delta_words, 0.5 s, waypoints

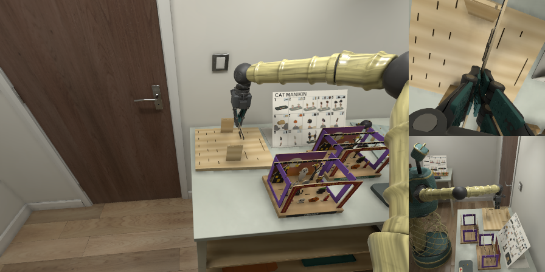R 165 489 745, 0 100 0, 100 0 6, 3. Base. Camera 672, 0 62 79, 100 0 0

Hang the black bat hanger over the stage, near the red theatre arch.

R right 79 up 47 near 106 ccw 29 close 3
